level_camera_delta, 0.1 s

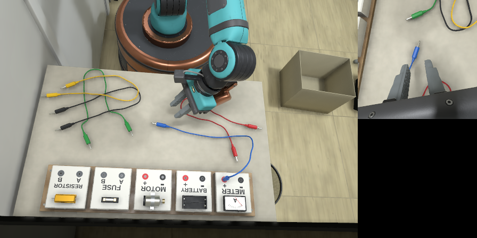R 79 696 305, -46 87 -16, -33 0 94, 26. Camera 789, 11 92 36, 99 -12 0

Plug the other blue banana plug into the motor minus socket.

R490529486500537500500
